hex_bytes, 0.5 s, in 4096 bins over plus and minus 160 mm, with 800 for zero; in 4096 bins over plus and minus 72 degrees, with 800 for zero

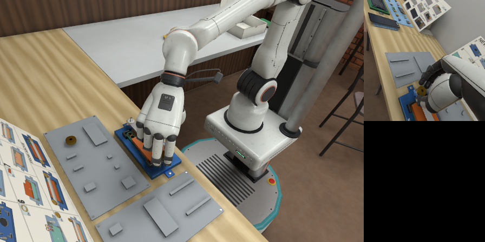R 21 544 462, -1 100 -1, -22 -1 -98, 30, tips 21 40 177, 34 92 178, 9 92 178, -14 57 94, -30 56 84. Base. Camera 616, 8 67 74, 99 -12 0

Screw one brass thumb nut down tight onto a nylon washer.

7FE8098017FB80E34EC7A800800800800800800800800800800800800800800800800800800
